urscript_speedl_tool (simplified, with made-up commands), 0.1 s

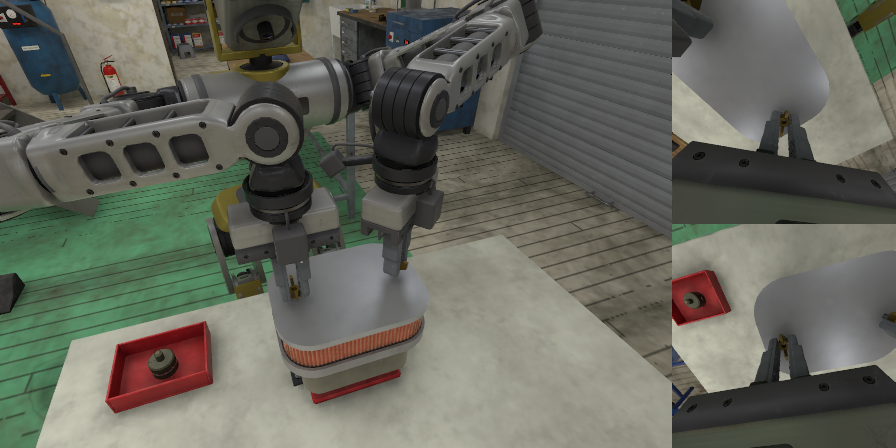R -63 323 313, 1 100 0, 95 -1 30, 13. L 68 322 356, 0 100 0, 54 0 84, 13. Base. Camera 521, -2 59 81, 100 3 0

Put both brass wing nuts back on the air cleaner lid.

right: speedl(in_tool([-0.001, -0.002, 0.022, 0.00, 0.00, 0.00]), a=5)
right: rq_move(255)
left: speedl(in_tool([-0.005, 0.006, 0.029, 0.00, 0.00, 0.00]), a=5)
left: rq_move(255)
set_base([0.000, 0.000, 0.00])
